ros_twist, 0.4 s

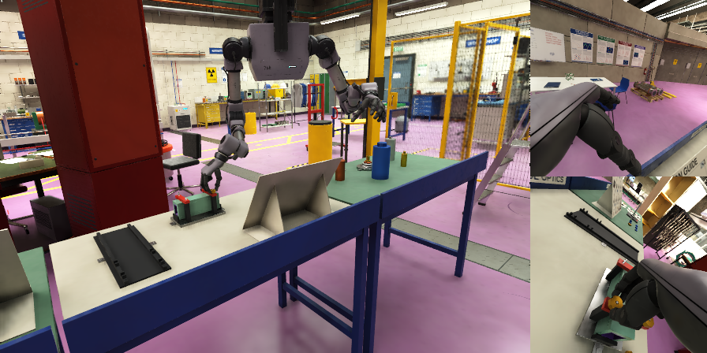R 306 -367 126, 0 0 -100, 40 -92 0, 17, tips 12 30 124, 22 62 125, 5 61 125, -12 43 56, -28 40 51. L 459 262 427, 40 -63 -66, -92 -32 -24, 96, tips 15 12 123, 26 -105 124, 5 -106 125, -16 -106 122, -40 -102 103. Base. Camera 1669 -280 569, -95 11 -28, 12 99 -4

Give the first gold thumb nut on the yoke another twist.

right_twist: {linear: {x: -0.002, y: -0.002, z: 0.000}, angular: {x: -0.02, y: 0.00, z: -1.33}}
right_gripper: {position: 0.002}
right_thumb: {thumb_x: 0.003, thumb_y: 0.001, thumb_z: -0.002}
right_index: {index_x: 0.000, index_y: 0.000, index_z: 0.000}
right_middle: {middle_x: 0.000, middle_y: 0.000, middle_z: 0.000}
right_ring: {ring_x: 0.000, ring_y: 0.000, ring_z: 0.000}
right_little: {little_x: 0.000, little_y: 0.000, little_z: 0.000}
left_twist: {linear: {x: 0.000, y: 0.000, z: 0.000}, angular: {x: 0.00, y: 0.00, z: 0.00}}
left_gripper: {position: 0.096}
left_thumb: {thumb_x: 0.000, thumb_y: 0.000, thumb_z: 0.000}
left_index: {index_x: 0.000, index_y: 0.000, index_z: 0.000}
left_middle: {middle_x: 0.000, middle_y: 0.000, middle_z: 0.000}
left_ring: {ring_x: 0.000, ring_y: 0.000, ring_z: 0.000}
left_little: {little_x: 0.000, little_y: 0.000, little_z: 0.000}
cmd_vel: {linear: {x: 0.000, y: 0.000}, angular: {z: 0.000}}
